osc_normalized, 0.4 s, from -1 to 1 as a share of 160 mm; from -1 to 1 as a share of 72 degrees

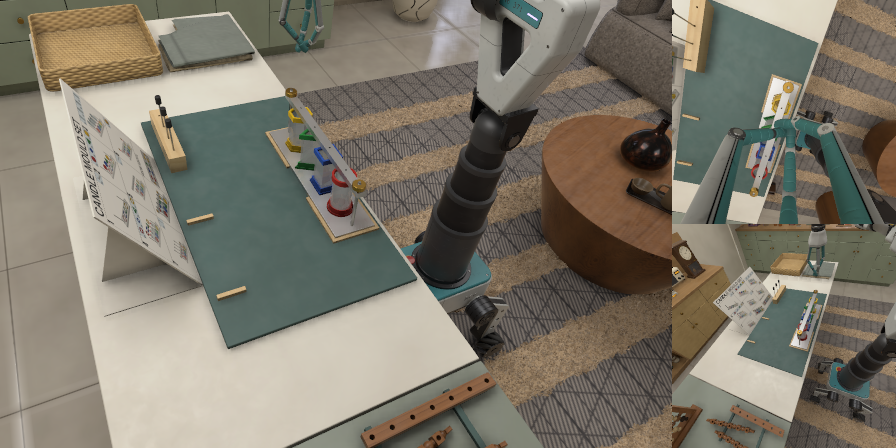R 411 -267 1081, -5 -4 -100, -98 21 4, 9, tips 0 5 197, 2 -12 196, 15 3 194. Base. Camera 881 711 1664, -37 -58 -73, -89 44 10

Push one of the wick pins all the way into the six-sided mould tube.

[0.421, -0.188, -0.034, 0.000, -0.020, -0.141, 0.71, 0.000, -0.110, 0.002, 0.076, 0.059, 0.003, -0.105, 0.021, 0.000, 0.000, 0.000, 0.000]
